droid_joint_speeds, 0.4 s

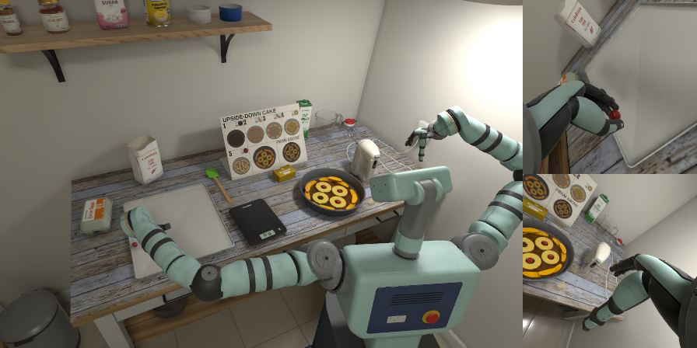R joints 137 81 -76 108 -118 113 -158, 470 -198 342, 0 0 -100, 100 0 0, 81, tips 13 -10 103, 18 89 104, 3 90 105. L joints 133 132 -119 66 124 -79 1, 304 754 99, -12 -4 -99, -92 -37 12, 15, tips 13 -25 105, 20 -52 105, 5 -53 105. Torso joints 166. Base. Camera -413 461 964, 78 -9 -62, -9 -100 4

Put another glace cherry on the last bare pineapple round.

[0.00, 0.00, 0.00, 0.00, 0.00, 0.00, 0.00, 0.00, 0.000, 0.000, 0.000, 0.000, 0.000, 0.000, 0.000, 0.000, 0.000, -0.12, -0.06, 0.11, 0.73, -0.25, 0.11, 0.67, 0.85, 0.000, 0.000, 0.000, -0.002, -0.002, 0.000, 0.000, 0.000, 0.000, -0.001, 0.000, 0.000, 0.000]
